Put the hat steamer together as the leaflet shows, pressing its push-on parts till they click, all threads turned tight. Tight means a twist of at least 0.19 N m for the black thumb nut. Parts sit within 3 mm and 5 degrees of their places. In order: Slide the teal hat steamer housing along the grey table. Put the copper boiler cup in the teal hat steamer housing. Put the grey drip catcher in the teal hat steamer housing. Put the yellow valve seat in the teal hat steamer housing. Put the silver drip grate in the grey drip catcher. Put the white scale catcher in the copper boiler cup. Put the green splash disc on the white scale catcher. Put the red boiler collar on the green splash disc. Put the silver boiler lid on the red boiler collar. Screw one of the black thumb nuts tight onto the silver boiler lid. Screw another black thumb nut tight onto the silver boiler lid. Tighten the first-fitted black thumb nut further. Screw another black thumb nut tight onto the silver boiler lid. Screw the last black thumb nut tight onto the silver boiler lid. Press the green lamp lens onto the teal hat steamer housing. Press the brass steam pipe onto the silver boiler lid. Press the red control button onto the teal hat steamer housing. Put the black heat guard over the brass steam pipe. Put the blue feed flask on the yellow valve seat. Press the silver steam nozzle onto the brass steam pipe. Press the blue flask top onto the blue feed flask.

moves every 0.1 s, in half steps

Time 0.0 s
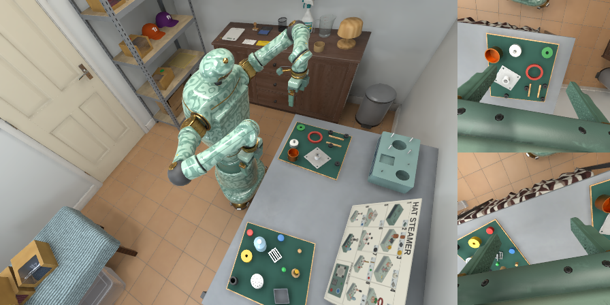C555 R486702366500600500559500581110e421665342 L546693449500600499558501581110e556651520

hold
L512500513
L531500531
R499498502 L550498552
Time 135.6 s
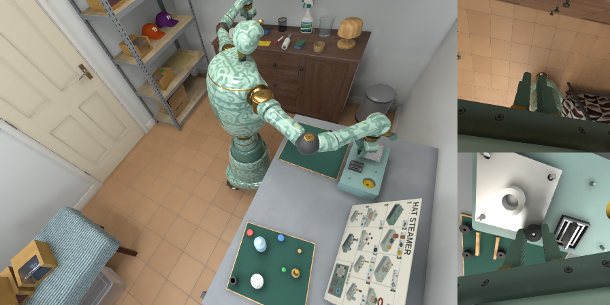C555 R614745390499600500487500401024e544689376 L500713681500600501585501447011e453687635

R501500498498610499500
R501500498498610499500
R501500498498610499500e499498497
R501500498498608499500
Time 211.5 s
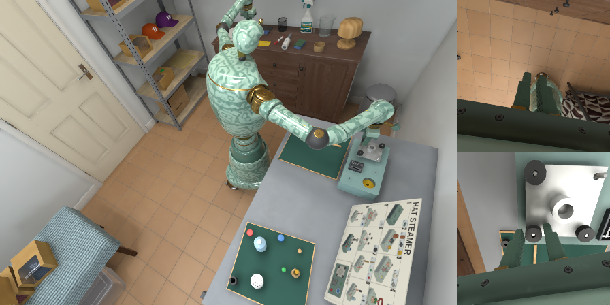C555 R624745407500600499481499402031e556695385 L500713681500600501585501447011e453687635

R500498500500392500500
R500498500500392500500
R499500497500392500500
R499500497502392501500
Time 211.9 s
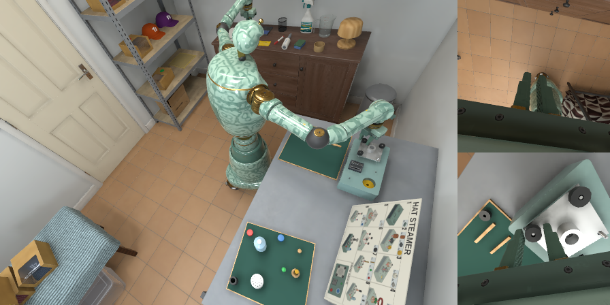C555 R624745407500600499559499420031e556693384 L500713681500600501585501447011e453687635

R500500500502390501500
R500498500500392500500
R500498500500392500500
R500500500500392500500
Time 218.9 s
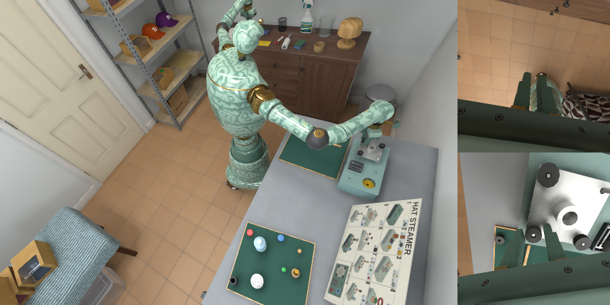C555 R624745407500600499500499400030e556694385 L500713681500600501585501447011e453687635

R500498500500390500500
R500498500500392500500
R500498500502392501500
R498500499502392501500
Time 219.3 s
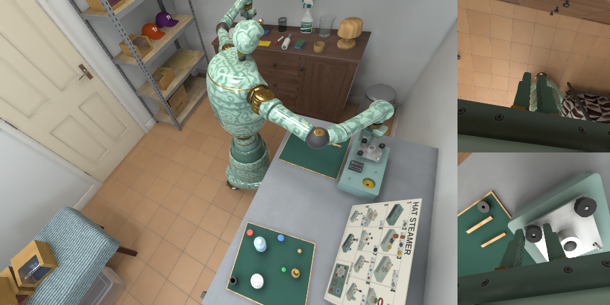C555 R624745407500600499574500432030e556693384 L500713681500600501585501447011e453687635

R499500497500390500500
R498500499500390500500
R500498500500390500500
R500498500500390500500
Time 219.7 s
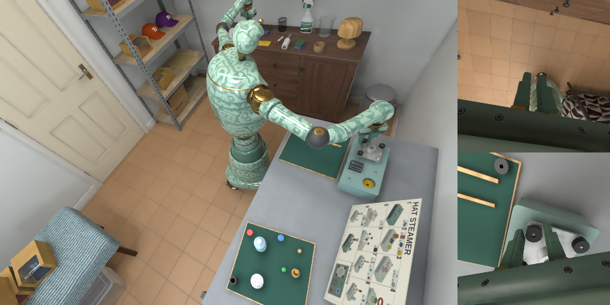C555 R624745407500600499600500509030e556692384 L500713681500600501585501447011e453687635

R500498500500392500500
R498500499500392500500
R500500500500392500500
R500500500500416500500
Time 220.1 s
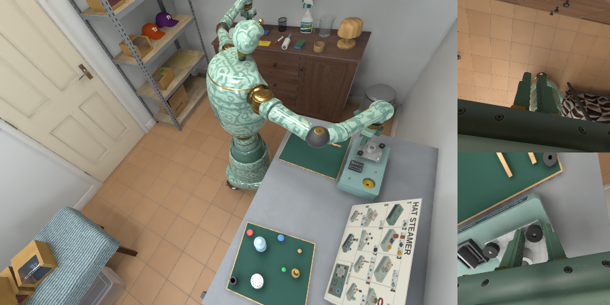C555 R624745407500600499561500579030e556691384 L500713681500600501585501447011e453687635

R500498500500458500500
hold
hold
R498500499499502502491
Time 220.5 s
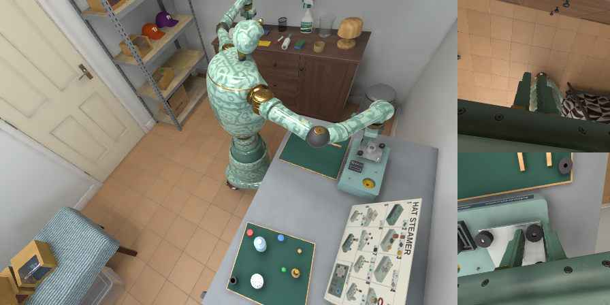C555 R624745407500600499545500589030e556690384 L500713681500600501585501447011e453687635

hold
R498500499500500500500
hold
R498500499500526500500
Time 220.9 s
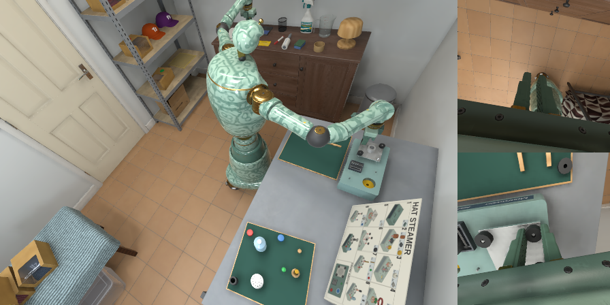C555 R624745407500600499545501589023e556690384 L500713681500600501585501447011e453687635

R498500499500570500500
R498500499500598500500
R498500499500608500500
R498500499500610500500
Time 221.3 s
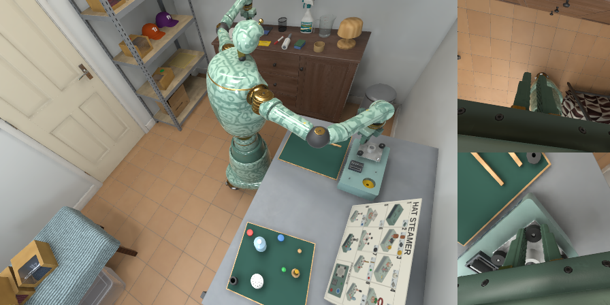C555 R624745407500600499590500543023e556691384 L500713681500600501585501447011e453687635

R500500500500610500500
R500500500500608500500
R500500500500608500500
R500500500500608500500
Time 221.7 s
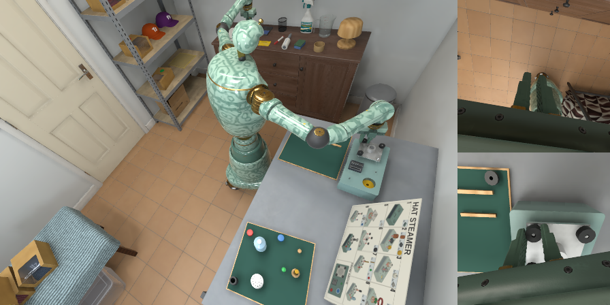C555 R624745407500600500593500463023e556693384 L500713681500600501585501447011e453687635

R500500500498610499500
R500500500498610499500
R500500500500610500500
R500500500500610500500
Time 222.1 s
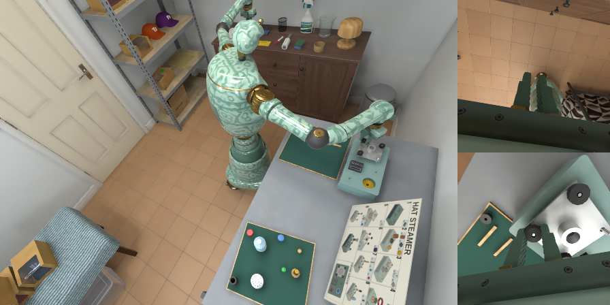C555 R624745407499600499535500406023e556694385 L500713681500600501585501447011e453687635

R501500498501608498500
R501500498501608498500
R501500498498608499500
R501500498498608499500
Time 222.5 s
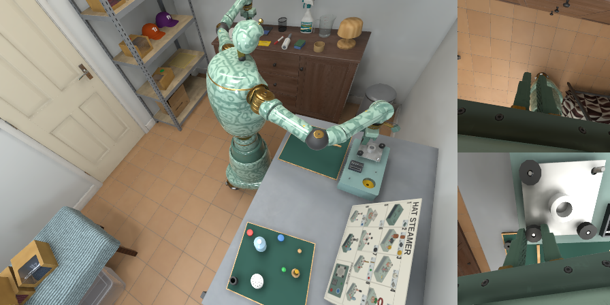C555 R624745407500600499455499411023e556696385 L500713681500600501585501447011e453687635

R501500498500610500500
R501500498500610500500
R501500498500610500500e500500500
R501500498500608500500
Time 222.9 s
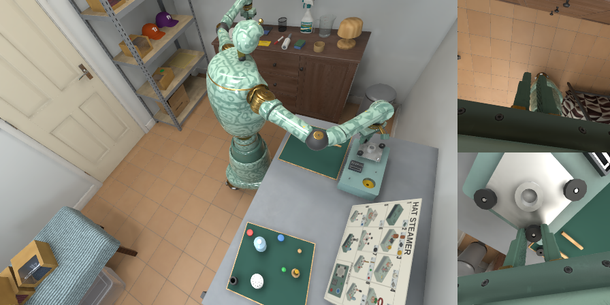C555 R624745407500600500404500473023e556697385 L500713681500600501585501447011e453687635

R499500497500608500500
R499500497498610499500
R499500497498610499500
R499500497500608500500
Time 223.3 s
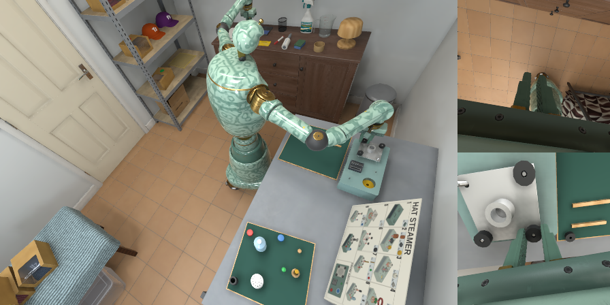C555 R624745407500600499415500552023e556699385 L500713681500600501585501447011e453687635

R499500497500610500500
R499500497500610500500
R499500497500608500500
R499500497500584500500
